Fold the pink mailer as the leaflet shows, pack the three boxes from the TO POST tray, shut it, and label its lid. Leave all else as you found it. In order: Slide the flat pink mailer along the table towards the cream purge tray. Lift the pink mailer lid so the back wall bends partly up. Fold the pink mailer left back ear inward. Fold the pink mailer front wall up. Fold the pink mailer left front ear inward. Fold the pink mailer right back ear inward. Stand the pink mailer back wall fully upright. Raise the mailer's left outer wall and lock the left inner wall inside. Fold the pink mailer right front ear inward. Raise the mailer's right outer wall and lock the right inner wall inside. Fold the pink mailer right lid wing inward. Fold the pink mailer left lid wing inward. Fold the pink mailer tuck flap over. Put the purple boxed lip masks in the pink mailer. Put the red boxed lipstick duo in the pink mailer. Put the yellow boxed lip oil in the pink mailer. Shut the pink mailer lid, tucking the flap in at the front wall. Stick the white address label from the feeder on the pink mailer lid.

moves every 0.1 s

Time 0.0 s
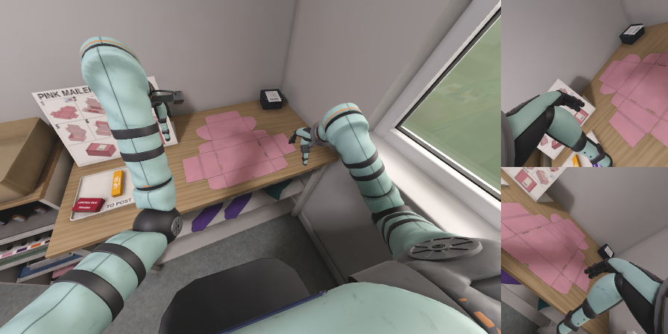C552 R540599346500600500471500596081t513490603i518589604m503590605e593601290 L444572342501600500529500404081t513510603i518411604m503411605e452589280

R499498499 L499498498
Lt500501500i500498500
Lt500507497i500492496m500495498
Lt500513493i500486493m500489494
Lt499517489i500482488m500483489
Lt499514489i500485489
Lt499509492i500490492m500491493
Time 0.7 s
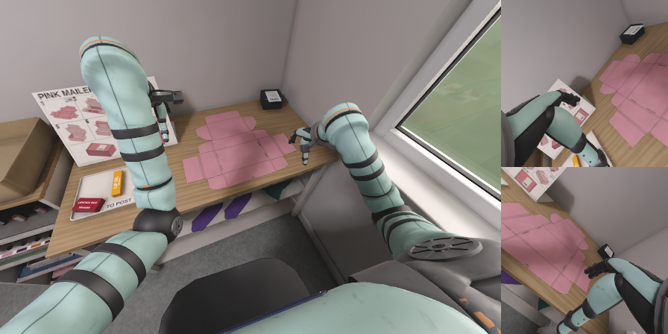C552 R540598346500600500471500596081t513490603i518589604m503590605e593601290 L444572342501600500529500404081t512527594i518395596m503395596e453589280

Li500493494m500494495
Li500495495
Lt501501499i500496496
Li500497495m500499499
Rt500499500i500501500 Li500497495
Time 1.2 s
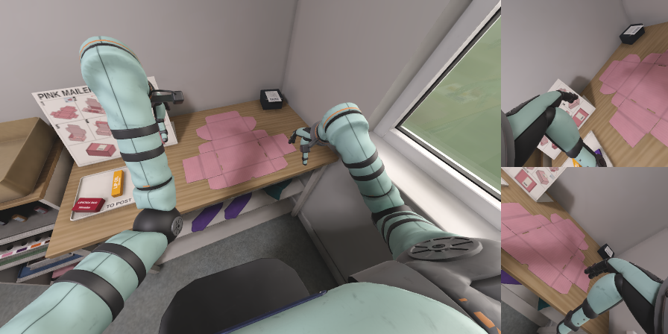C552 R540598346500600500471500596081t513490603i518589604m503590605e593601290 L444572342501600500529500404081t512531589i517390592m503389591e453589280

Rt500495498i500506497m500503498 Li500497496
Rt500488493i500514492m500510494 Li500500499
Rt499484489i500517489m500514491
Rt499485488i500517488m500515490
Rt499490491i500513489m500513490
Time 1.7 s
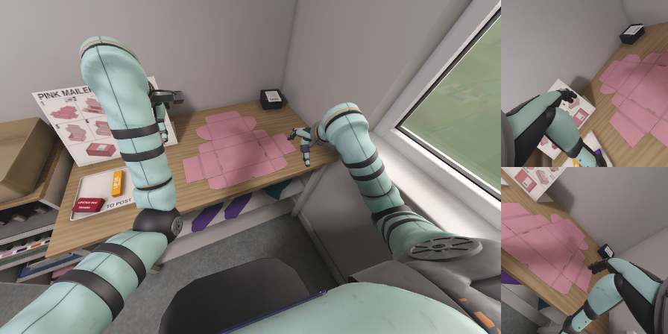C552 R540598346500600500471500596081t512474594i518603597m503603597e593601290 L444572342501600500529500404081t513531589i517390590m503389591e453589280

Ri500509491m500508494
Rt501498498
Ri500501498
R499500498e513490502 L499501499e492503501
R499506499e539467507 L499507499e483509503
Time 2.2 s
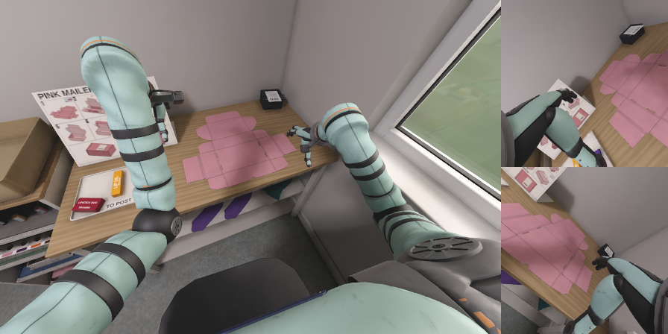C552 R540599346500600500471500596081t513469589i518611589m503611591e596599290 L444572342501600500529500404081t513531589i517390590m503389591e451589280

R500512499e550451510 L499513499e488516504
R500514499e541450510 L499515500e503517504
R500511499e528453509 L500512499e511514504
R500505498e518456506 L500505498e509508503
R500498498e510466503 L500498497
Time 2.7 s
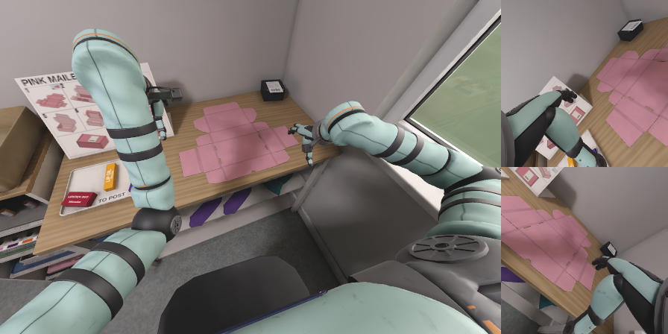C554 R541598342500600500471500596081t513469589i518611589m503611591e616565291 L445572339501600500529500404081t513531589i517390590m503389591e453589277

Re503484501
hold
hold
hold
R499500499
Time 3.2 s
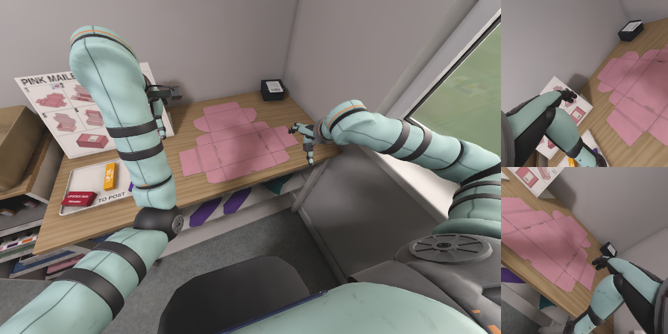C553 R541597342500600500471500596081t513469589i518611589m503611591e617561292 L445571339501600500529500404081t513531589i517390590m503389591e454589278

R495503501502499500500
R488509503505498501500e491524503
R479516506508497503500e485541502
R471521507511497504500e477552501
R465523505512498504500e470559497
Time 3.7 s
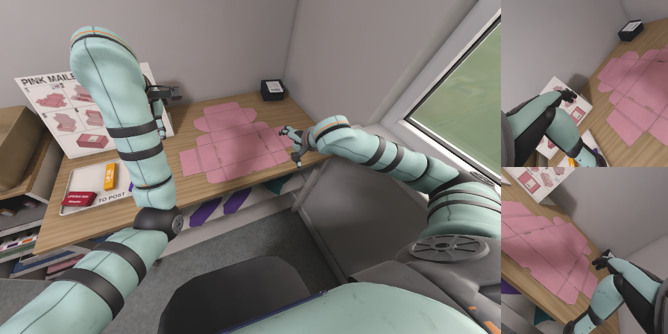C553 R533605346496599511468488594081t513469589i518611589m503611591e611577293 L445571339501600500529500404081t513531589i517390590m503389591e454589278

R462521502513499504500e463562491
R462517499514501504500e459558485
R466512495512503504500e459550482
R472506494510504503500e464538482
R480502495508503502500e472526486
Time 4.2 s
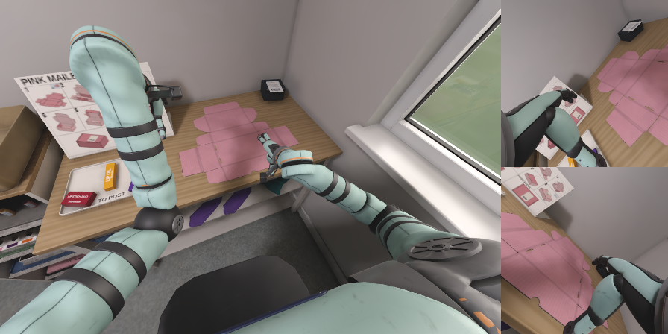C553 R514613346490594532472466590081t513469589i518611589m503611591e590606285 L445571339501600500529500404081t513531589i517390590m503389591e454589278

R488500496e484514491
Re494505497
hold
hold
hold
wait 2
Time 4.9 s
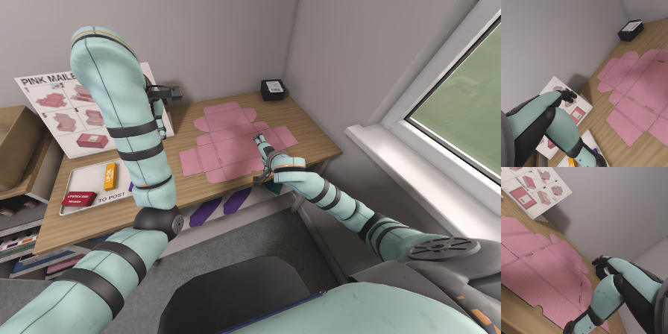C553 R511614345489593535473463589081t513469589i518611589m503611591e586609282 L445571339501600500529500404081t513531589i517390590m503389591e454589278

R499497498
hold
hold
R499498498
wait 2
L491514491505500501500t500495505i500506505m500506505e469521489
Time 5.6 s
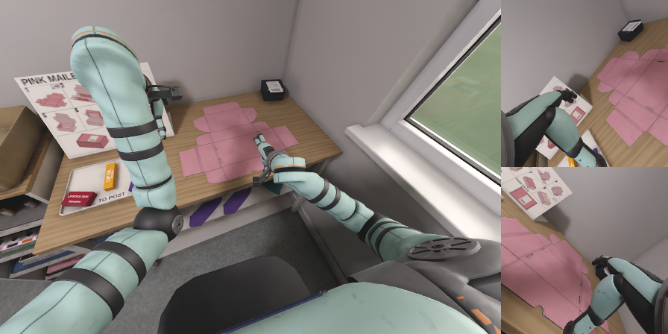C553 R511613345489593535473463589081t513469589i518611589m503611591e586610282 L445572338500600502529501404081t513531589i517390590m503389591e454589278

L484531484509500502500t500490508i500512509m500512509e437539474
L482538481509500503500t500489508i500513509m500512509e426537465
R498498499501501500500 L483539480509500502500i500513508m500513508e432528459
R500498499 L484539480509501502500t500495503i500512507m500512507e443523453
R501498499500500500500 L484537481509501502500t500496502i500506504m500505503e452518450
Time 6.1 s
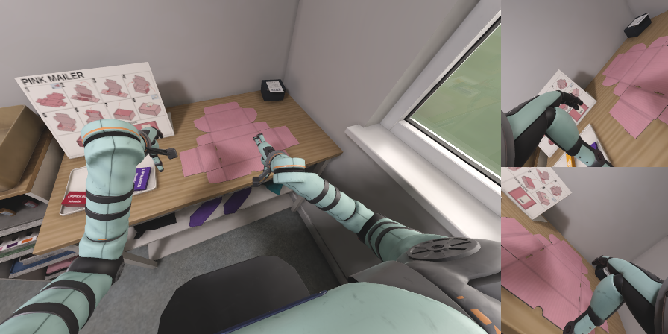C553 R511613345489593536474462589081t513469589i518611589m503611591e586610282 L436593329494598520528520406081t513519599i517408603m503408604e421607258

L484537481509500502500t500495503i500504503m500505503e459513448
R500499499 L484538481509500502500t500494503i500502501m500503501
L484538482509501503500t500495503i500503501m500502500
L485535483508501503500t500487503i500513504m500508501
L491520489505501501500t500497501i501499500m500501500
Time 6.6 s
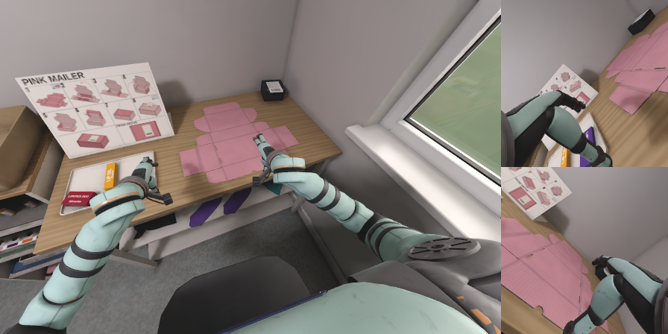C553 R511613345489593536474463589081t513469589i518611589m503611591e586610283 L428613321489593535526537411079t513508604i517419607m503414605e403611229

L498505496m500499500
hold
Lt500502500i500497499
hold
hold
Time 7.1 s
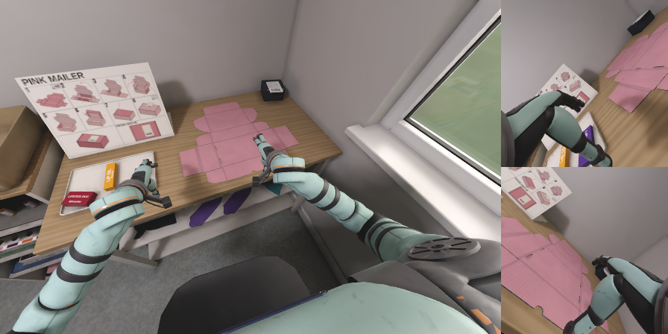C553 R511613345489593536474463589081t513469589i518611589m503611591e586610282 L428614320490593535526537411081t512511603i518411604m503411605e401611226

L500497499
L500497499
hold
hold
B501500501
B509497509
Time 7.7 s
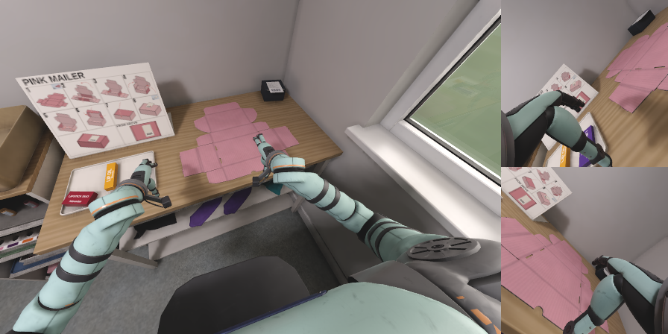C553 R511613346489593536474463589081t513469589i518611589m503611591e586610282 L428613321490593536526537411081t512510603i518411604m503411605e401611227

B523492522
B534489532
B535489532
B526491524
B512496511
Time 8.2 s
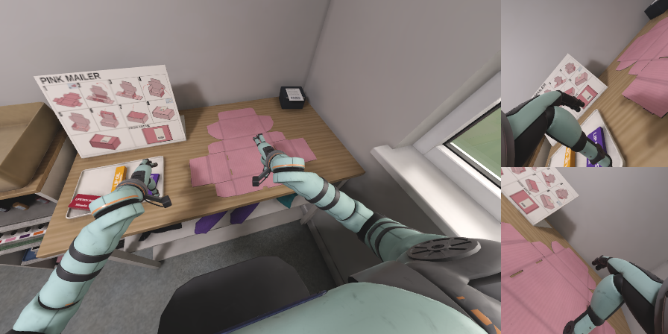C554 R511614344489593535474464589081t513469589i518611589m503611591e586609277 L428614319490593534526536410081t512510603i518411604m503411605e401611222

hold
hold
hold
hold
hold
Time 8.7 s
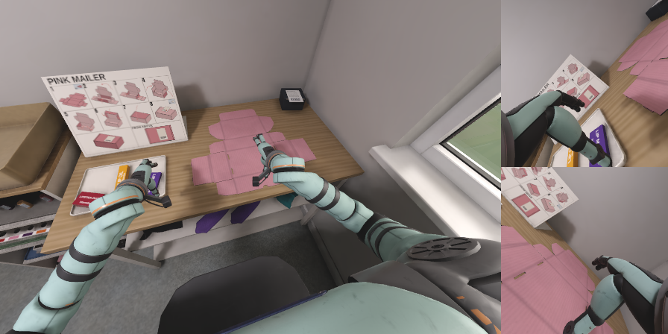C553 R511613346489593536474463589081t513469589i518611589m503611591e586610283 L427613321490593535526537411081t512510603i518411604m503411605e401611227

hold
hold
hold
L500498497
R503500503499500500500t500503503i500496503m500496503 L503500503499500500500
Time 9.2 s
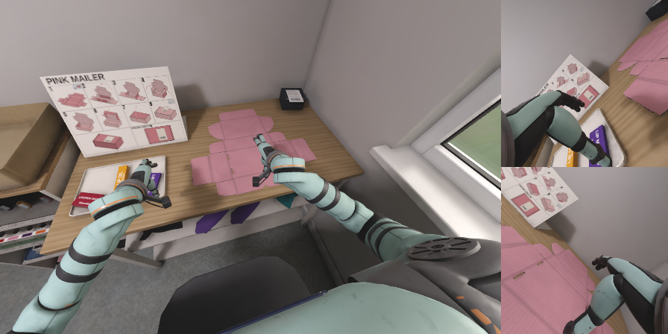C553 R511613346489593536474463589081t513469589i518610590m503611591e586610283 L428613321490593535526537411081t512510603i518411604m503411605e401611227

R515504517495500498500t500508507i500490507m500491507 L512505519493500499500
R527508529491500496500t500511509i500487509m500488509 L522509532488500498500
R532509534489500495500t500509507i500488508m500488508 L527510537487500498500
R533508533489500495500t500506504i500490507m500488507 L528509537487500498500
R532507532490501496500t500504502i500490506 L527509536486499498500
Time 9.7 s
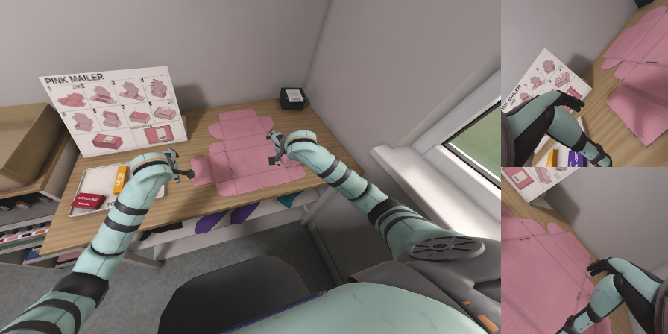C553 R526619361497598518471482594081t513481599i518595601m503594603e592601289 L440620338493599513527514405081t512510603i518411604m503411605e414610247

R532507532490501496500t500504503i500496503 L526510535487499498500e528481546
R531508532490500495500t500506503i500496502m500496502 L526510535487500498500e519472546
R531508532490500495500t500506503 L526510536487500498500e513461548
R531508532490500495500t500504501i500495502m500497501 L525510537487500498500e518457547
R531508532490500495500t500510502i500490503m500495501 L520508533489499497500e527460539
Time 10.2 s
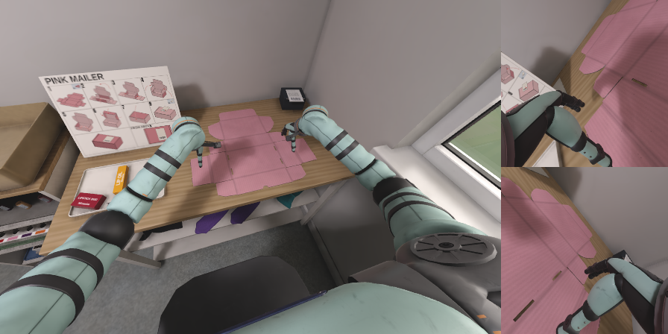C554 R544624379506600498471504596081t513489602i518588605m503588605e594591299 L455626358496599486528488405081t513510603i518411604m503411605e427593273

R530508532490501495500t500502501i500499500m500501500 L512504518494499498500
R527506528491501496500i500503499m500501500 L503499504
R515502515495500497500
Rm500501500
hold
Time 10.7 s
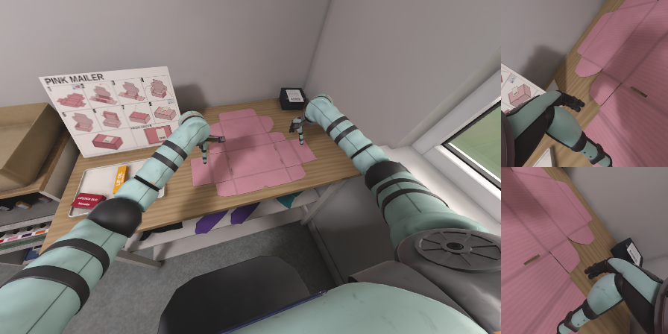C553 R554627389511598487472516595081t512490603i518589604m503589605e588585307 L457627361498599483528484405081t512510603i518411604m503411605e432588278

hold
R500511499 L500510499
R499521499 L499520499
R498517499 L499517499
R499509499 L499510498
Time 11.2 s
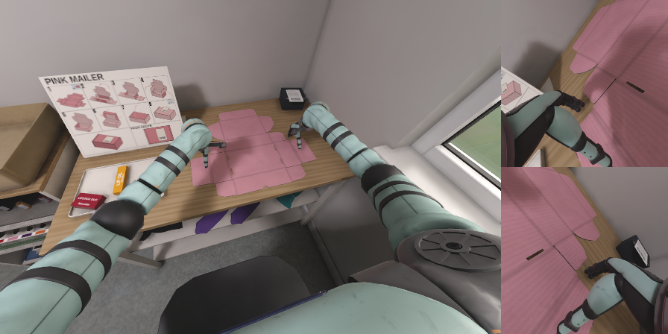C554 R554635389511598487472516595081t512490603i518589604m503589605e587587306 L457635361498598483528484405081t512510603i518411604m503411605e432589278

R500506499 L499506498
R499504498 L499504498
R499503498 L500502499
L499502499
hold
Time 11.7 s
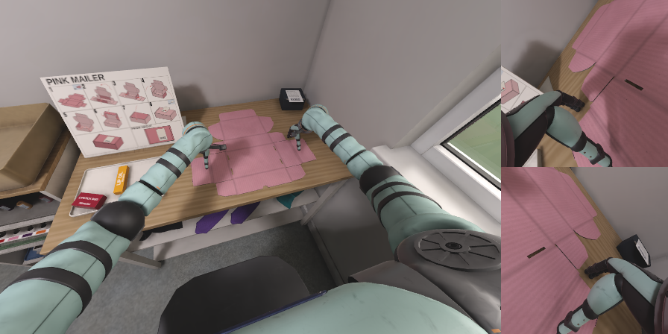C553 R553636390511599488472514595081t512490603i518589604m503589605e586588307 L456636361497599484528485405081t512510603i518411604m503411605e432590278

hold
B499500500
Lm501500501 B491504500
Rm501500500 B478509500
Rm502498501 B465514500
R499500491m504492503 Lm499508503 B460516500
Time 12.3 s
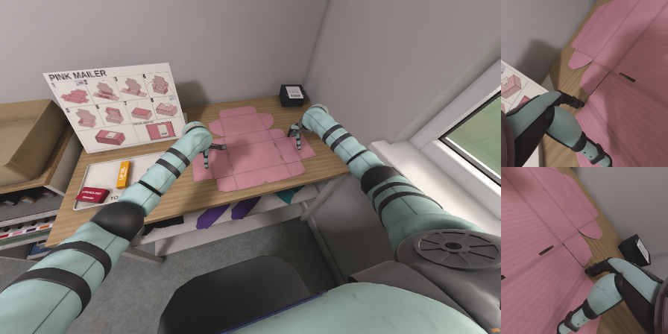C554 R553637389511599489472514595081t512490603i517590604m501597603e586588303 L456636360497599485528486405081t513510603i518411604m505403603e432590275

Ri501499501m504489504 Lm499510504 B464514499
Rm502491503 Lm499509503 B476509499
Ri500499500m500498500
Lm499501499
Rm499502499 Lm500499499
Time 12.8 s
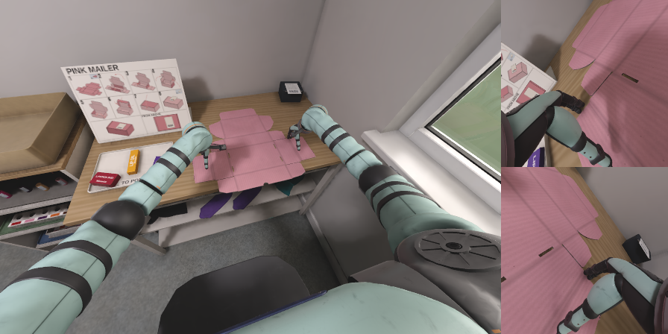C553 R553636391511599488472515595081t512490603i518586605m505583605e585588308 L456636362497599484528485405081t513510603i518411604m502417606e433589280

Ri500504499m498506500 Lm501494499
Rm498509500 Lm502490499
Ri500505498m498510500 Lm502489499
Ri500502499m498509499 Lm502490499
Lm502491499
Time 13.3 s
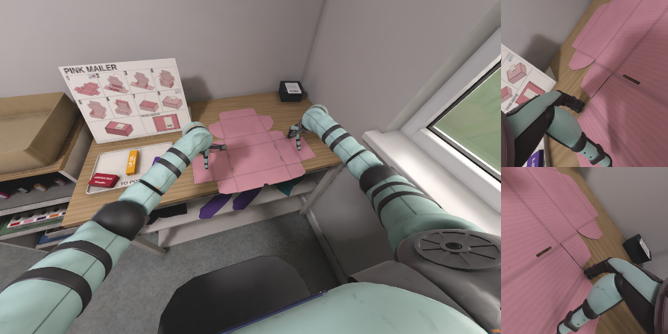C553 R553636390511599488472515595081t512490603i517587605m504587605e586588307 L456636362497599484529485405081t513510603i518411604m503413605e433589279

Rm498507499 Lm501492500
Rm498507500 Lm501492500
R499499498500500500500 L500500498500500500500
R496500491 L501501492
R493502483m500502500 L501502485
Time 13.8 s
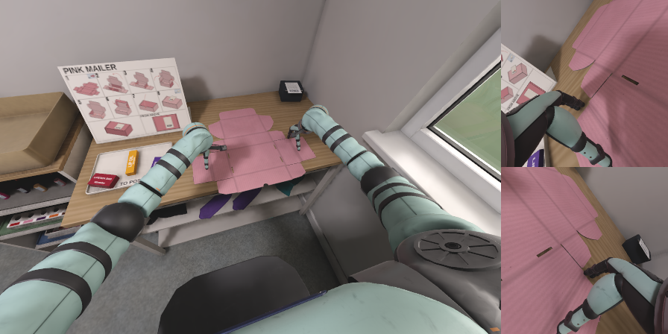C553 R553636388511599489472514595081t512490603i517586605m500595605e587589305 L457636360497599485529486405081t512510603i518411604m504405605e432591277

R491501476 L501501479498500499500m501500500
R490500472498500499500m502495501 L499500475m500506501
R489500471i501504499m503493502 L497501473m500509502e486513485
R489501471m503492502 L495501473m499509502e485512485
R490501473i503504499m503492502 L494501475m499509502e488512485
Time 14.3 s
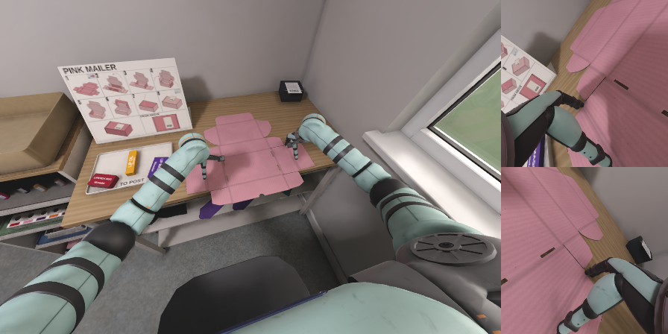C553 R548636375511599489473514595081t512490603i516589604m502595605e593593298 L456636348497599485529486405081t512510603i517411604m504405604e425599269

R491501476m503492501 L493501478m499509502
R493501480i503500500m502492501 L493501481m499508502
R494501484 L494502485i501501501m499507502
R496501490i502499500m501493501 L497502490m499506501
Ri502499501m501493501 Lm499506501
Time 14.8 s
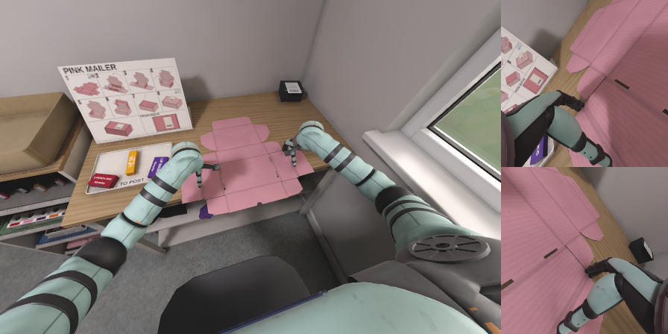C553 R545636367511599489472514595081t512490603i518590604m504590605e595595295 L453636340497599485529486405081t513510603i517412605m504410605e422604263

Li502500500
Ri502499501
R499499497t500495498i502504498m500500499 L499499498t500497501i501500500m500507501
R499492497t500490494i502511493m500507495 L499491498t500496501m500506500
R495486496499498500500t500488493i502516489m500511493 L499484498499500497500m500505500
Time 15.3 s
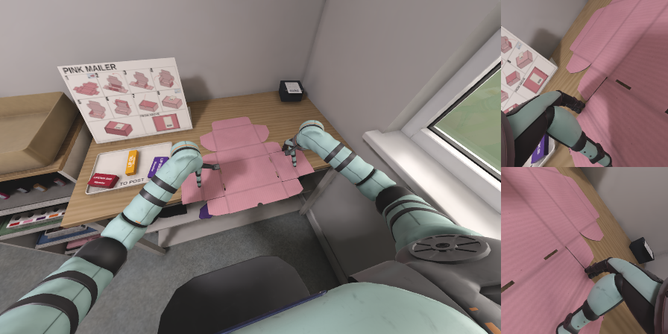C553 R545635366511599488472515595081t513486602i519593603m504590604e596594294 L453635339497599484529485405080t513508604i518414605m503417606e422603262

R482485490501495502500t498492495i499510493m500512494 L496482499501497491500t500495501m500497500
R469488483502492503500t500496497i498503497m499507497 L493484500502494486500t500492502i500504501m500502500
R463493480503491503500 L491485501503494484500t500499500i500499500m501500500
R461497480503491504500i499498501 L492487503503494483500t500499500i500502500m500502500
R460499480503491504500 L493489505503493483500i500500499m500501500
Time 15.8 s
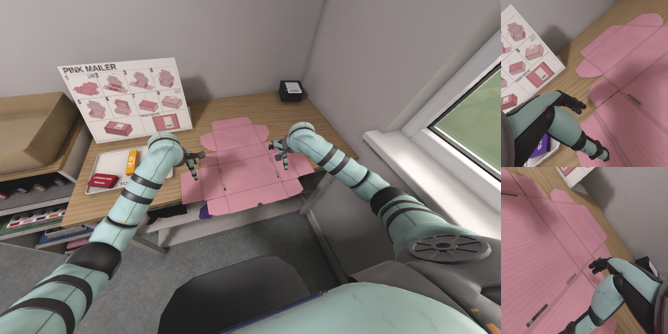C553 R529631359507600493459509591081t513478596i518602596m503601598e593596295 L451627341524596488533481407073t513503605i518417606m504418605e419604260

R461499480503491504500 L493490507503493484500t500500499i500501499
R461499480503491504500 L494492508503493484500i500498499
R461499479503491504500 L495493509503493484500
R461499479503491504500 L495494510504494484500t500499500i500495499
R466503482502492503500 L495494511504494483500t500483501i500503500m500506500
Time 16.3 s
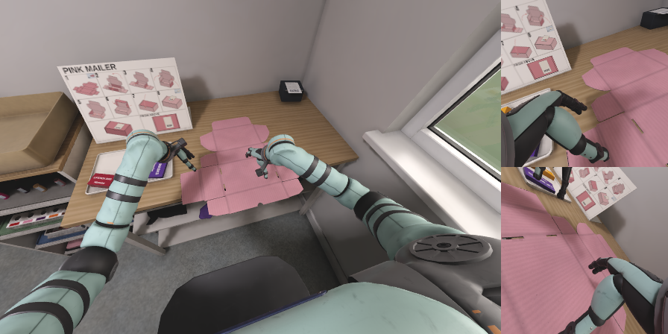C553 R507631348501600500443500582081t513478596i518601596m503601598e584602294 L449622346553585499538475411070t513502604i518420607m503419605e417605258

R481516490 L495494511503493484500t500500501i500496498m500500499
R495524497500499501500 L495495511503493484500t500503500i500498499m500499500
R500519499 L496495512503493484500t500508499i500498499
R501510499 L497494512503493484500
R501504499 L496494511504493484500
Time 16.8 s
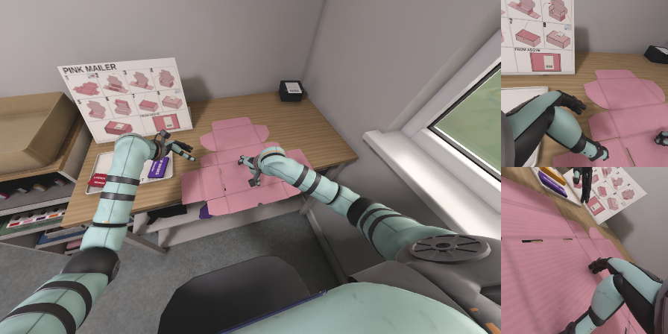C553 R502639345499600501440498580081t513478596i518601597m503602597e581606292 L447619354576564512540468414070t513502605i518419606m503419605e418606258

R501503499501500500500 L496495511504493484500
R501500499506500501500 L496496512503493483500
R501498498511500503500 L497496512503494483500e499498502
R501497497513500504500 L497495512503494484500e495497501
R502497496514500504500m501500501 L497495511503493484500
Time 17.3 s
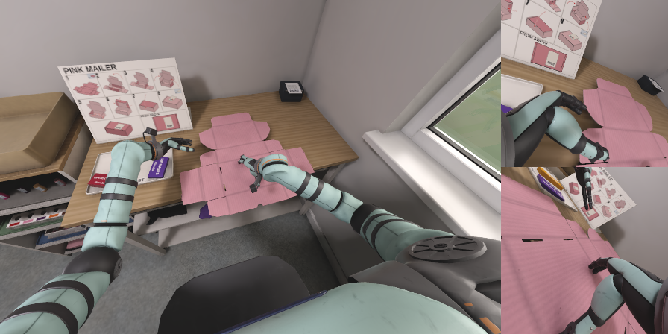C553 R502638345496599515440486579081t513477596i518601597m503602598e583608287 L445616362590535525539460417071t513502605i518419606m503419605e419606258

R502497496514500504500 L497495511503493484500
R501497496514500504500 L498495512503493484500e503498503
R501497497514500505500 L498495512503493484500e499497504
R502497497514500505500 L497496510503494486500e500497503
R502497497514500504500 L498497505502496492500e500498502
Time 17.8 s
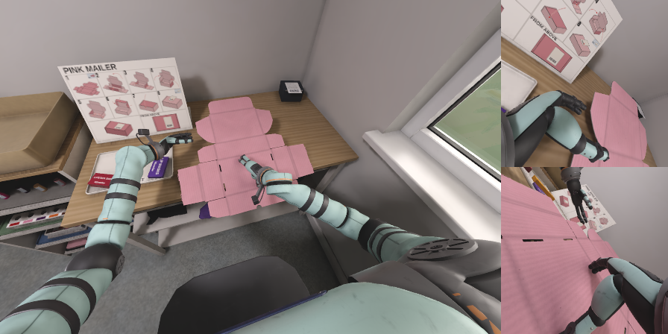C553 R502636344488592538442462572081t513477596i518601597m504602599e587612278 L443613369592506538536453419071t513502605i518419606m503419605e420605260

R501498497513500504500m499500499 L505498503e500498502
R501499498 L521498506e500496506
R501500500501500501500 L535499509e503493510
R500502503495500499500t501500501 L540499511e506492512
R500503504490500497500 L535499509e507492513
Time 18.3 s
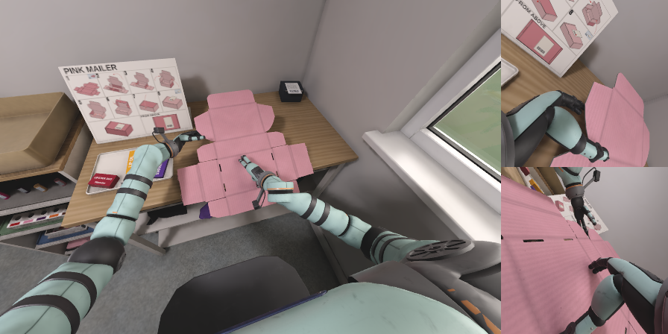C553 R502636344486588545443456569081t512477596i518601597m503602598e587613275 L456613373592503539536453419071t513502605i518419606m503419605e421603263

R500504504488500496500 L519499505e504495508
R500504504487500497500m500499501
R500505503487501497500t500501500 Li500500499
R500506503487501496500t499501500m501499501 L501496498
R500506503487500496500t500501500 L502493495502501502500
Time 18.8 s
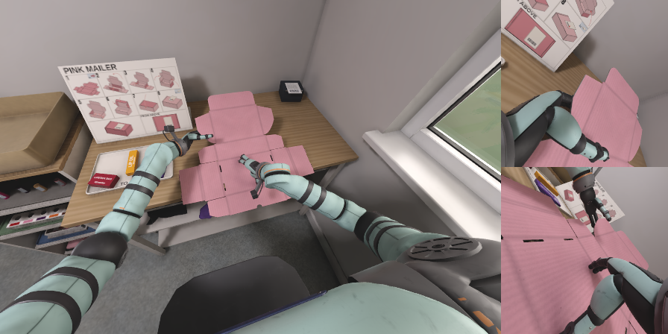C553 R502637345493597522441478578081t512477596i518601597m503603597e585609284 L461613375592503539536453419071t513502605i517419605m503419605e422602265

R500506502486500496500 L502491493503502502500i501500500
R500507502486500496500m501498502 L502489494503502502500
R500506501488500496500 L503486493504502503500i502502501
R501504500493500498500 L506479489506503504500
R501503499497500499500 L508474485507505505500
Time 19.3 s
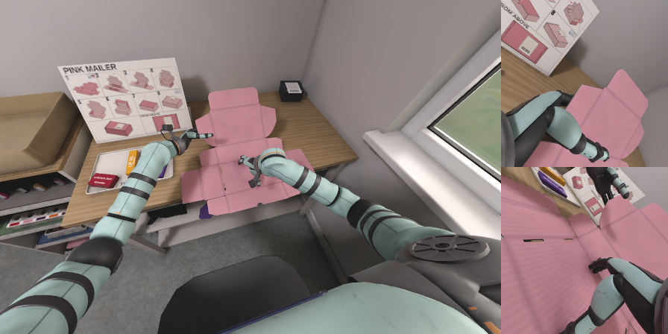C553 R502639345499600503440497580081t513477596i518601597m503602597e581606291 L463606370593506536535461415072t513502605i518417605m503419605e420603262

Rm501498502 L509473482508506506500i501503501
Rm501497502 L509475480509507507500
L509478478509507508500i500503501
Rt500501500 L506483484506505506500
L500495505499500499500
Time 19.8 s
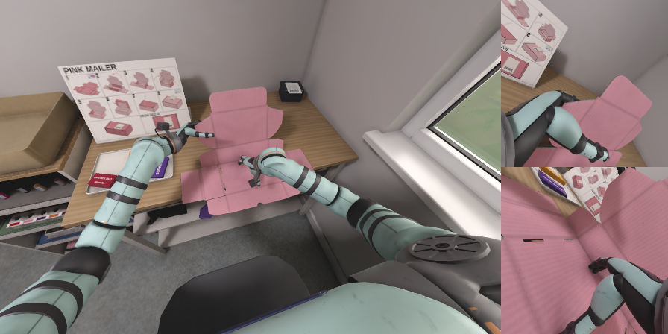C553 R502639346499600502440498580081t513477596i518601597m504603598e581606291 L467595360595513527530478407071t513502605i518419606m503419605e414604258

L495506526493495492500
Rm501496502 L492513535490493491500
Rt501500501 L491517536490492492500
L492521534490493493500
Rm500496502 L492525532491494494500i499500499
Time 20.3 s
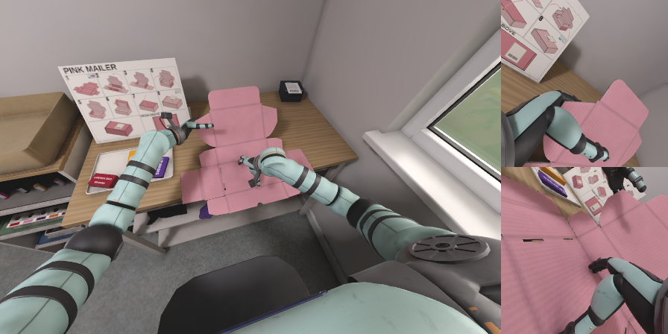C553 R502639346499600502440498580081t513477596i518601597m504603598e581606291 L463602378593505535534459415070t513502605i518421606m503419605e421597269

L491528530492494495500i499499499
Rm500496501 L493527523494496497500
Rt500501500 L498515511
L501504502i500499500
Rm500495502
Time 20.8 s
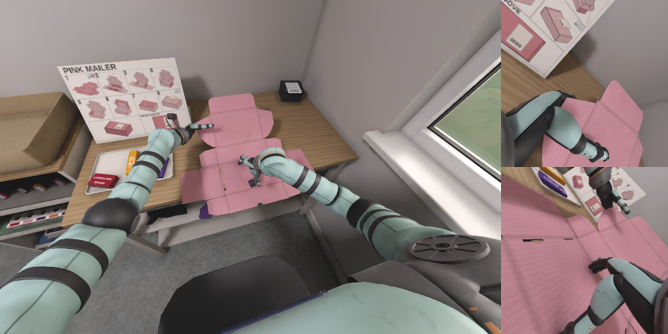C553 R502639345499600502440498580081t513477596i518601597m504602597e581606291 L460612388592503539535450421071t513502605i518419605m503419605e430588279

Li500499500
R501500499
R501493499
R507487501
R524486506m500501500
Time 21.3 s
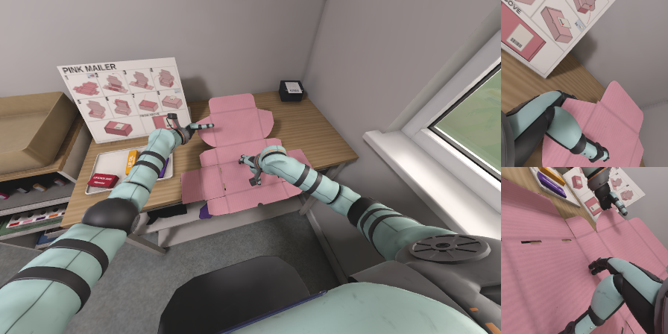C553 R503637346499600501440498580081t513478596i518601597m504598599e582605291 L460613388592503540536450421071t513502605i518418605m503419605e430587278

R540489511500500499500m500503499
R548493513m500504499
R550497514 L500498498
R551499515501500499500 Li500501500
R551499515
